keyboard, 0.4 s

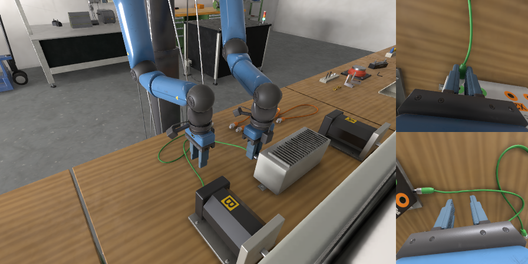R 14 483 515, 0 100 0, -56 0 83, 36. L 204 490 557, -1 100 2, 80 0 59, 16. Base. Camera 546, 1 59 81, 100 -2 0

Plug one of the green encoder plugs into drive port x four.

L> s1 x16
